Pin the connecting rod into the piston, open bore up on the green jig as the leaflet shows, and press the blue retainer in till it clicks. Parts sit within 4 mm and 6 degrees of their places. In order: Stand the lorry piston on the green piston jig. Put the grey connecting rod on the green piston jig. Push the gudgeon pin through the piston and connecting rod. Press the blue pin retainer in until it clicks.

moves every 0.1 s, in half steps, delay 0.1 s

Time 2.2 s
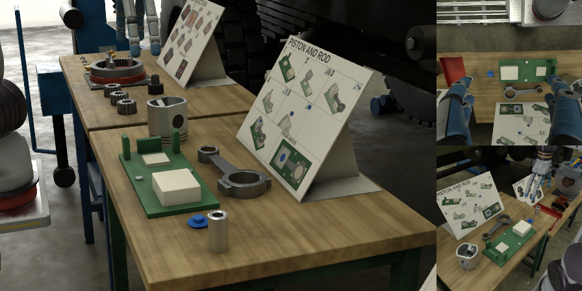C520 R455553544500600500469500595126t518426647i518574647m482574647r482426647e365488572

hold
R499506513502504498500t500504500i500496500m500496500r500504500
R497516533501510496500t500505502i500492503m500492503r500508503
R494526559502518491500t500519505i500472506m500472506r500528506
R493534581502524489500t500501499i500500499m500500499r500500499
R492540594503528487500t500505501i500491502m500491502r500509502
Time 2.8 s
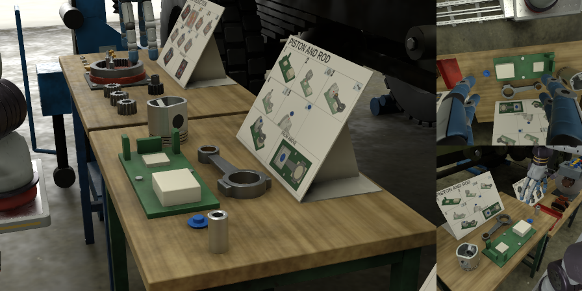C520 R455558556506600500481501598101t518439650i518557651m482557651r482443651e359489572

R493544598503530485500t500515501i500476500m500476500r500524500
R491544600503530485500t500499499i500502499m500502499r500498499
R492544602503530485500t500490497i500515496m500515496r500485496
R491544600501530485500
R491544600501530485500t500493498i500513496m500513496r500487496
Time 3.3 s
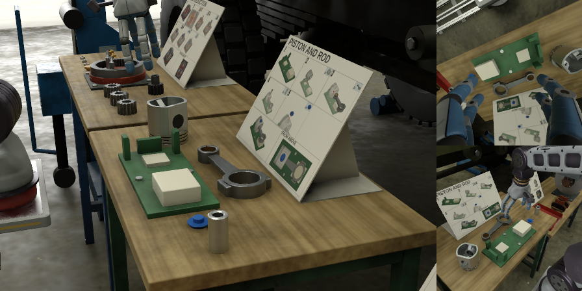C520 R453570583519598497510501600116t518432648i518565649m482565649r482435649e351490566

R492546602501530485500
R492546602499530486500
R492546602497530486500
R494546604497530486500
R494546604497530488500
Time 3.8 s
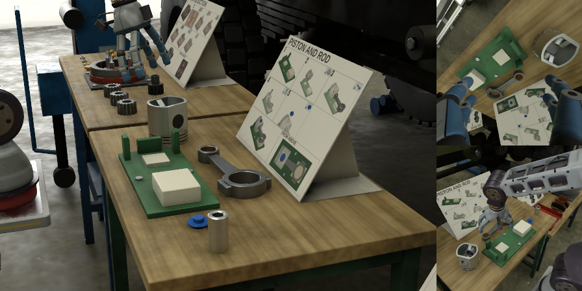C520 R452583610530594487538501593123t518430647i518570646m482570646r482430646e363489565

R494546602497530488500
R494546602495528487500
R494546602493530487500
R493544598494530489500
R494542592494526491500
